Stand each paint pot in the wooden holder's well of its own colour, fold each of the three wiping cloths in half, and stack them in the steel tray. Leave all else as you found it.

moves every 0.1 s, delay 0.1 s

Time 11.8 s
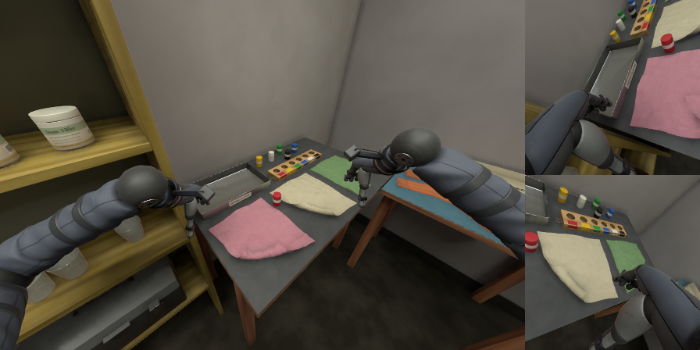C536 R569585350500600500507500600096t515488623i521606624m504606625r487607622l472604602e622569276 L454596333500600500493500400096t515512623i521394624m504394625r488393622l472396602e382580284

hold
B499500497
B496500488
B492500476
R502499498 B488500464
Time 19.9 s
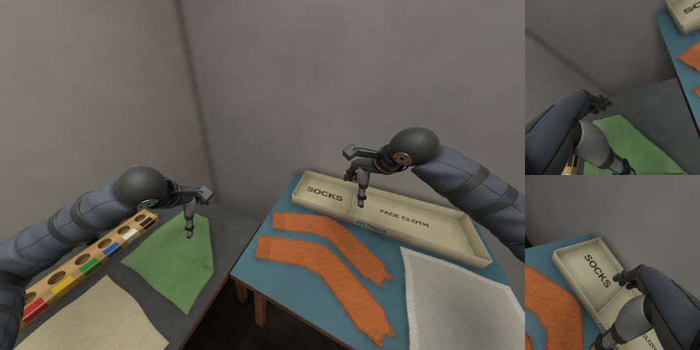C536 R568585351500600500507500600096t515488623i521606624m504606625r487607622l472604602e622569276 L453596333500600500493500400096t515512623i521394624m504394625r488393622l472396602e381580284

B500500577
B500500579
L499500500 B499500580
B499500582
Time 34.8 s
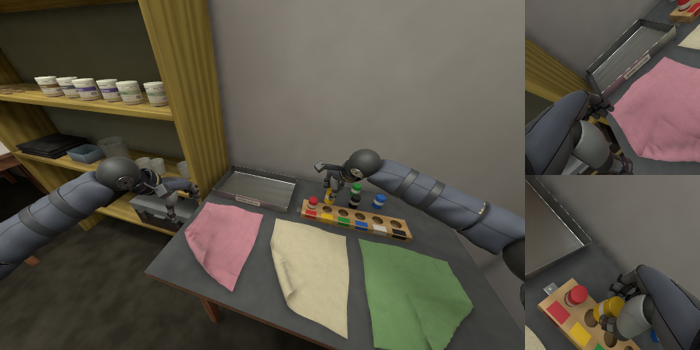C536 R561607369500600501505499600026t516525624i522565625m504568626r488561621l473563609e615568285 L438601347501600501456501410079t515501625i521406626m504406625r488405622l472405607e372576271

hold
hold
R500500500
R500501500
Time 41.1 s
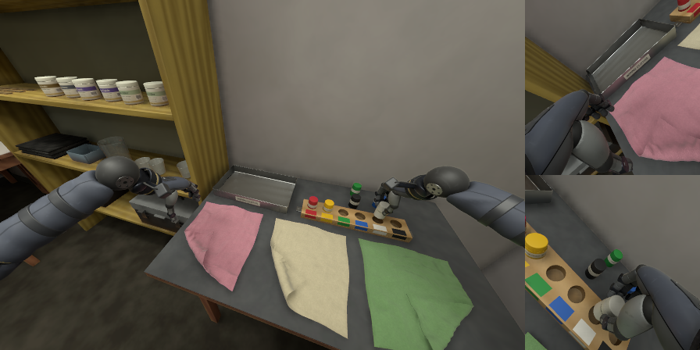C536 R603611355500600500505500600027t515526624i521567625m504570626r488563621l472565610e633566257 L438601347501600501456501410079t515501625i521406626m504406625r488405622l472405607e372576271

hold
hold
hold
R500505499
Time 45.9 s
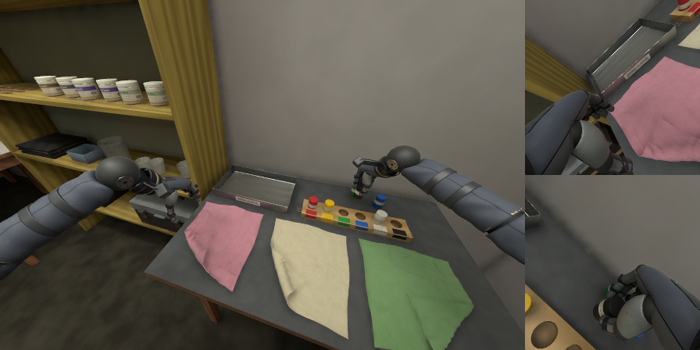C536 R593606378500600500509500600027t515525624i521567625m504568626r488561622l473563609e621567279 L438601347501600501456501410079t515501625i521406626m504406625r488405622l472405607e372576271

R536494461500499500500t501516496i500491498
R536499459500498500500t501517496i500490498m501492498r500499500l500499500
R535503460
R532507464499499500500
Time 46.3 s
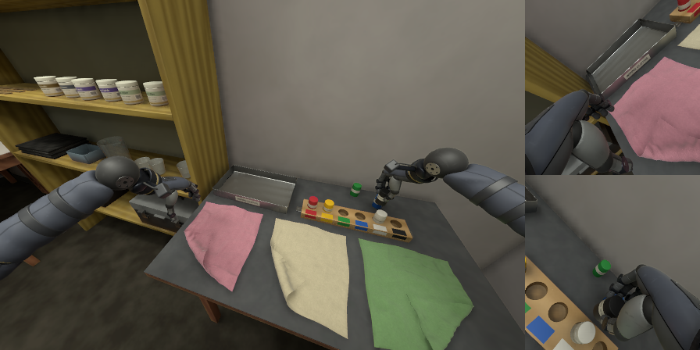C536 R609602360500600501506499600027t515526624i522566626m504568626r488561622l473563609e633564257 L438601347501600501456501410079t515501625i521406626m504406625r488405622l472405607e372576271

R521519476t500510498i499494498m500494498
R509527489t500509498
R503520497t500508498i499495498m500495498
Ri500496499
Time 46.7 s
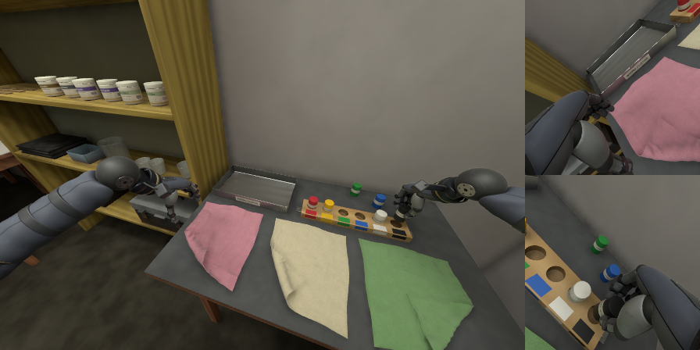C536 R617609351500600500505500600027t515525624i521566625m504568626r488560622l473562609e636564249 L438601347501600501456501410079t515501625i521406626m504406625r488405622l472405607e372576271

hold
Rt500511498i500495499
Rt500512498i499494499
Rm500495498
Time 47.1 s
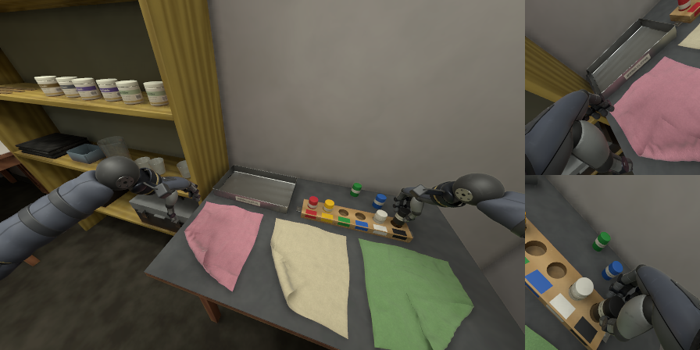C536 R617611351500600500505500600027t515524624i522566625m504568626r488560622l473562609e636564249 L438601347501600501456501410079t515501625i521406626m504406625r488405622l472405607e372576271

R500503501
R501507501t501510497
R501511500t501509498i500495499
R500512500t500508498
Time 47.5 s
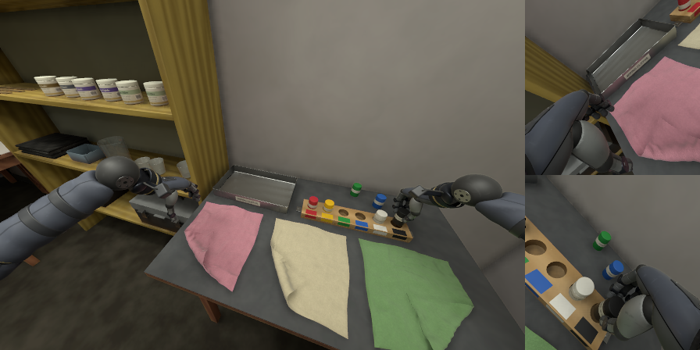C536 R617613351500600499505501600027t514525624i521566626m504568626r488560622l473562609e636565249 L438601347501600501456501410079t515501625i521406626m504406625r488405622l472405607e372576271

R500513500
R500512500t500510498
R500509500
hold
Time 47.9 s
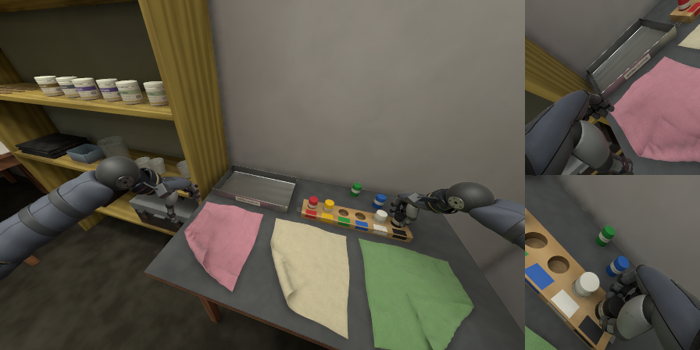C536 R617618351500600500506500600027t515524624i521566626m504568625r488560622l473562609e636566249 L438601347501600501456501410079t515501625i521406626m504406625r488405622l472405607e372576271

R500501499
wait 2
R500500500t500505499i500498499m500498499
Rt500499500i500499500m500499500
R500499500t500498500i500502500m500501500r500502500l500502500
Rt500497500i500503500m500503500r500503500l500503500
R500498500t500497500i500504500m500504500r500505500l500505500
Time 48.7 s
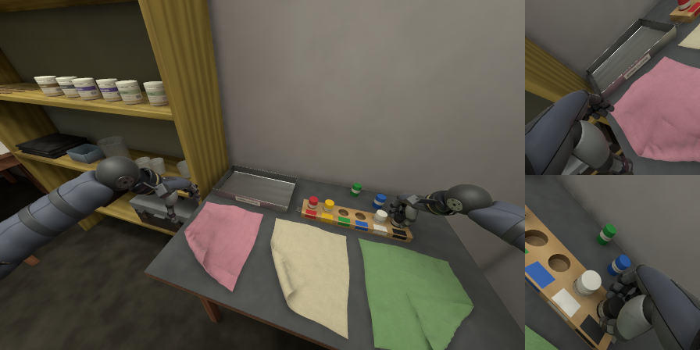C536 R617619351500600499506501600031t514522624i521567626m504569626r488561622l473563609e636566249 L438601347501600501456501410079t515501625i521406626m504406625r488405622l472405607e372576271

R500496500t500493500i500510500m500508500r500512500l500511500
R500489500t500488500i500515500m500513500r500519500l499518501
R500481500t501491500l500517500
R500475502500501500500r500511500
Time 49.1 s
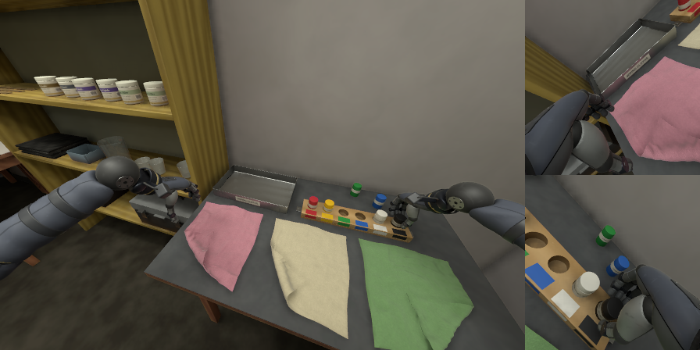C536 R617616351500600499506501600051t514513624i521580626m504580626r487577622l472579610e636565249 L438601347501600501456501410079t515501625i521406626m504406625r488405622l472405607e372576271

R500475507500502500500l501504499
R499483521500502500500e494498521
R499492536500502500500e488501535
R498501543500502500500
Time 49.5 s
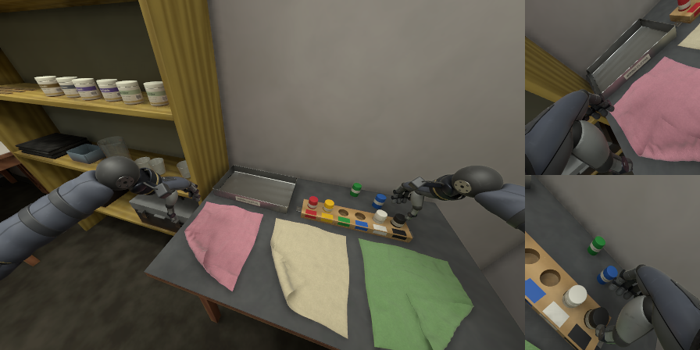C536 R617607358500600500508500600058t515510624i521584626m504584626r487584622l473586609e633565258 L438601347501600501456501410079t515501625i521406626m504406625r488405622l472405607e372576271

R498506542500502500500
R499508538
R499509532
R500507519
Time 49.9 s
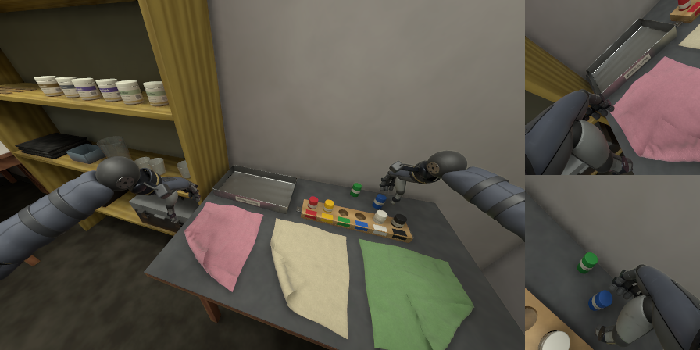C536 R616609375499600499510501599058t515510624i521584626m504584626r487584622l473586609e624567274 L438601347501600501456501410079t515501625i521406626m504406625r488405622l472405607e372576271

hold
R501500500
hold
R500502500t500505500i500496500m500496500r500496500l500495500
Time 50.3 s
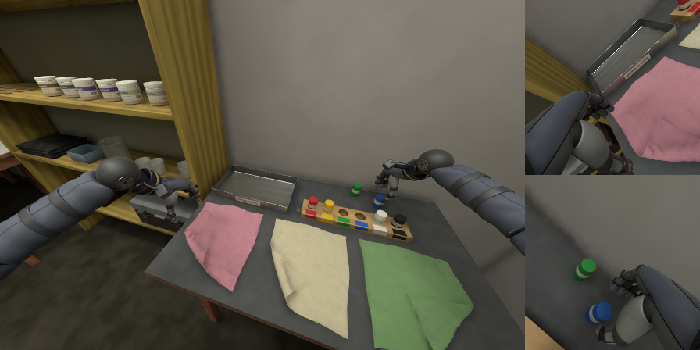C536 R616611379500600500510500599058t515510624i521584626m504584626r487584622l473586609e623568275 L438601347501600501456501410079t515501625i521406626m504406625r488405622l472405607e372576271

R500510501t500513500i500488500m500488500r500488500l500488500
R501520501m500488500r500488500l500488500
R501524500t500511500i500488500m500487500r500488500l500488500
R501523500t500508500m500494500r500494500l500495500
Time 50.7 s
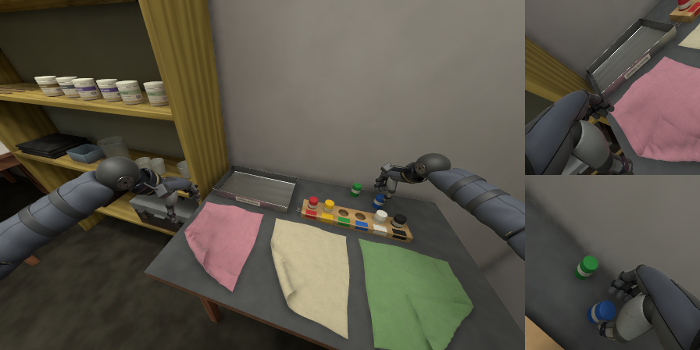C536 R617615379500600500510500599039t515520624i521574626m504574626r487574622l473575609e623569275 L438601347501600501456501410079t515501625i521406626m504406625r488405622l472405607e372576271

R500513500t500502500i500494500m500494500r500494500l500496500
Ri500498499m500498499r500494500l500495500
R500501500t500508498i499495499m501497499
Rt501515496i499493498m501496498
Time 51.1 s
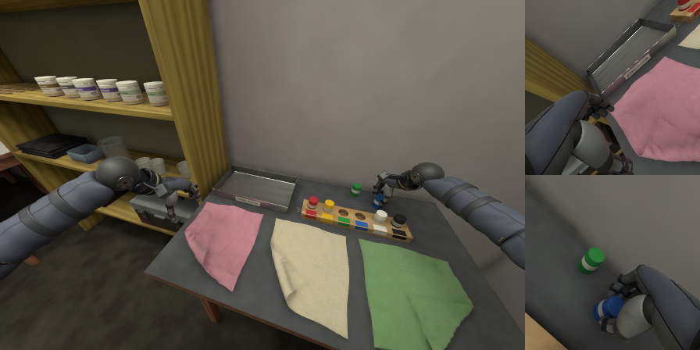C536 R617621379500600500510500599029t515523625i521567625m503568626r487565622l472567609e623571275 L438601347501600501456501410079t515501625i521406626m504406625r488405622l472405607e372576271

Rt501517495i499492498
Rt501517495i500491497m500493498r500498500l500498500
R500498500t500511497i500493498m500494498
R500485500t500510498l500498500
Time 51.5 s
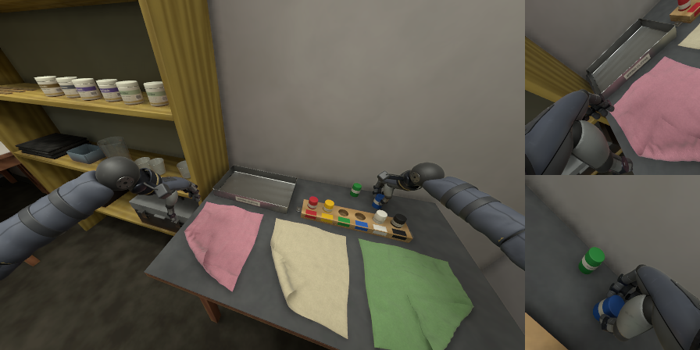C536 R617621379500600500510500599027t516526624i521567625m504569625r487563622l473565609e622571275 L438601347501600501456501410079t515501625i521406626m504406625r488405622l472405607e372576271

R500469500500499500500
R499461499m500494499
R495463497500499500500
R483473489500498500500
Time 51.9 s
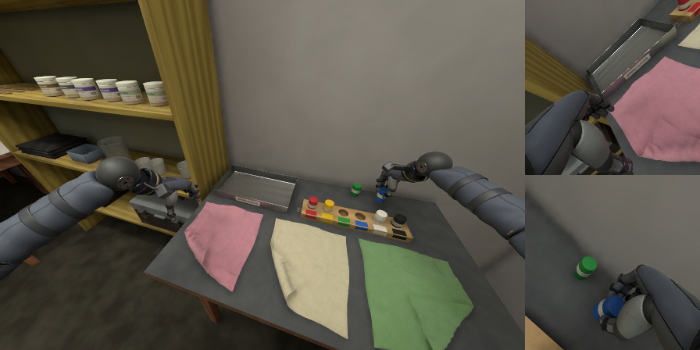C536 R616608379500600500509500600027t515525624i521566625m503568626r487561622l472563609e624566275 L438601347501600501456501410079t515501625i521406626m504406625r488405622l472405607e372576271

R471483479
R463491473500499500500t501513497
R459498471500498500500t501514497i499493499m501494498
R458504472t501516496i499492498
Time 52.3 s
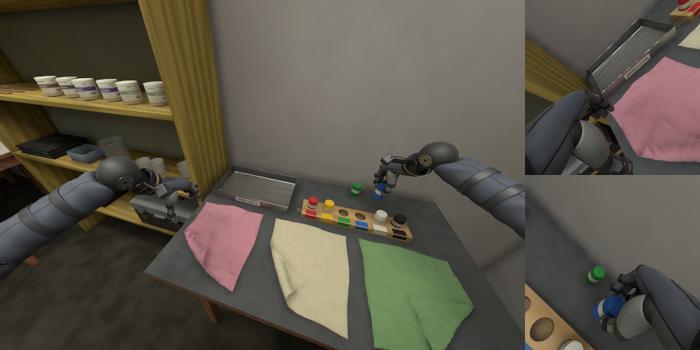C536 R605602371500600500507500600027t515525624i521566625m503568626r487561622l472563609e627565270 L438601347501600501456501410079t515501625i521406626m504406625r488405622l472405607e372576271

R462510474499499501500t501516496i500491498m501493498
R475520483
R490526493
R497519498
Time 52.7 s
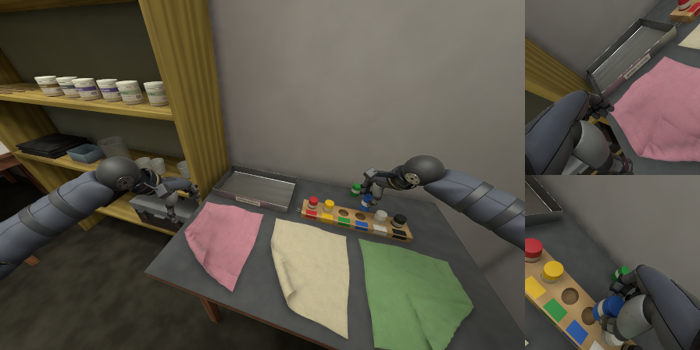C536 R590606360500600500506500600027t516525624i522566625m504568626r487561622l472563609e629566266 L438601347501600501456501410079t515501625i521406626m504406625r488405622l472405607e372576271

R499506500500499500500
R500500500t501515497i499492498
hold
hold
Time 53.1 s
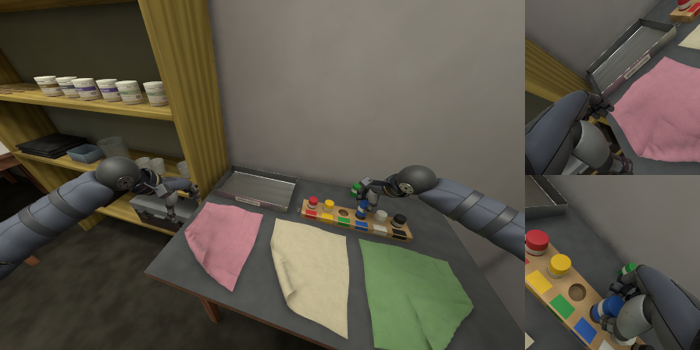C536 R589611360500600500505500600027t516525624i522566626m504568626r487561622l472563609e629568266 L438601347501600501456501410079t515501625i521406626m504406625r488405622l472405607e372576271

R500505500501500498500t500513497i499493498
R500510499502500497500t500512497m500494498
R500512499t500511498i499494499
R501512500t500510498
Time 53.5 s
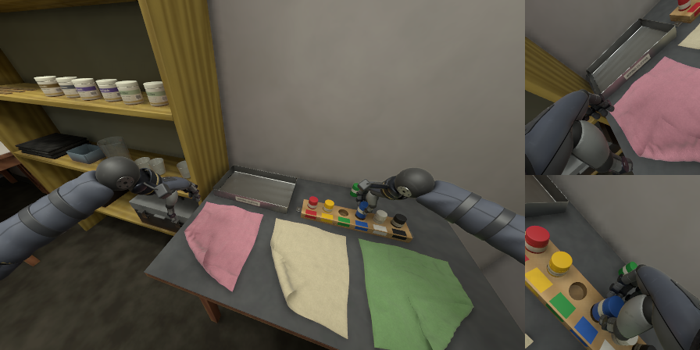C536 R589613359502600501505499600027t515525624i521566625m504568626r487561622l472563609e629569265 L438601347501600501456501410079t515501625i521406626m504406625r488405622l472405607e372576271

R500512500
R500511500t500509498i500495499m501495498
R500507500t500508498
Ri500496499
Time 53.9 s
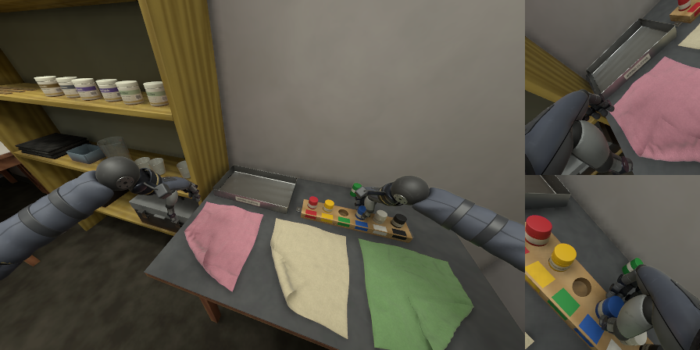C536 R589619360503600502505498600027t515525625i521566626m504568626r487561622l472563609e629571265 L438601347501600501456501410079t515501625i521406626m504406625r488405622l472405607e372576271

Rt500508498
Rt500510498i500495499
Rt500508498i500496499m500496499
Rt500503500i500499500m500499500
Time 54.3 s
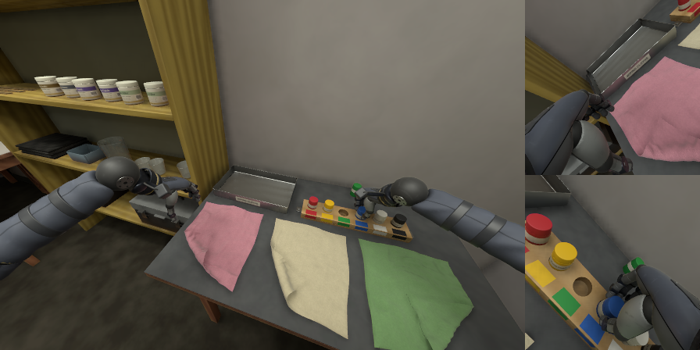C536 R589619360502600502505498600028t515525624i521566626m504568626r487561622l472563609e629571265 L438601347501600501456501410079t515501625i521406626m504406625r488405622l472405607e372576271

R500500500t500499500i500501500m500501500r500501500l500501500
R500499500t500498500i500502500m500502500r500503500l500503500
Rt500496500i500503500m500503500r500504500l500504500
R500498500t500496500i500504500m500504500r500505500l500505500
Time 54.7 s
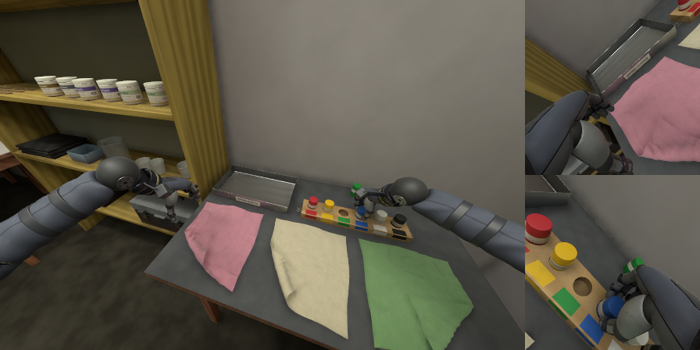C536 R589619359502600501505498600031t515523624i522568626m504570626r487563622l472565609e629571265 L438601347501600501456501410079t515501625i521406626m504406625r488405622l472405607e372576271

R500496500t500489500i500513500m500511500r500513500l500515500
R500486500500501500500t500489500i500514499m500512499r500518500l499519500
R501476502l500515500
R503472510500501501500r500509500
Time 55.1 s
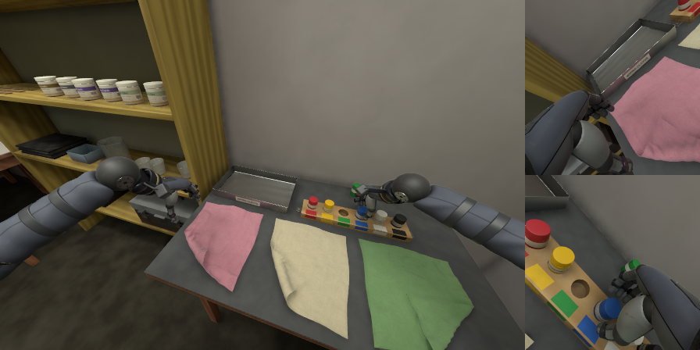C536 R589613360503600502506498600056t515511624i522582625m504582625r487581622l472584609e629569265 L438601347501600501456501410079t515501625i521406626m504406625r488405622l472405607e372576271

R506475521499502501500t500499500m500501500l501502500
R511486535499502501500
R514498547500502501500
R515504551500502501500
